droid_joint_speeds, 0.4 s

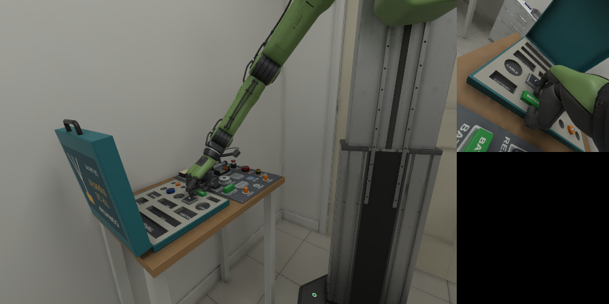R joints -28 41 45 17 46, 167 -587 818, 5 -16 -99, 95 -30 10, 15, tips 17 26 106, 17 68 108, 7 43 74, -10 40 66. Torso joints 931. Base. Camera 729 -203 1159, -87 -40 -27, -40 91 -6

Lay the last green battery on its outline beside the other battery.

[0.00, 0.00, 0.00, 0.00, 0.00, 0.94, 0.002, 0.014, -0.001, 0.005, -0.021, 0.001, 0.000, 0.000, 0.000, 0.000, 0.000, 0.000, 0.000, 0.000, 0.000, 0.000]
